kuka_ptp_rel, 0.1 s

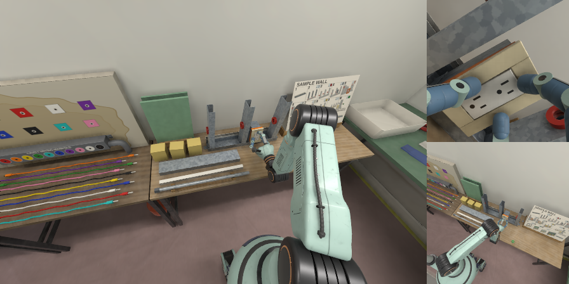R joints 27 66 114 -27 -94 59, 566 -184 99, 100 0 -1, 0 -85 52, 41, tips 0 -27 144, 26 15 146, -23 17 145. Torso joints 310. Base. Head -12 50. Camera 38 195 759, 63 -13 -76, -21 -98 0

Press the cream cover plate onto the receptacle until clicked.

PTP_REL {A1 -0.12, A2 0.01, A3 -0.09, A4 0.12, A5 0.07, A6 0.02}
GRIP(39.5)
SET_thumb({thumb_x 0.0, thumb_y 3.1, thumb_z -0.9})
SET_index({index_x -3.6, index_y -2.0, index_z -1.0})
SET_middle({middle_x 4.5, middle_y -1.4, middle_z -1.2})
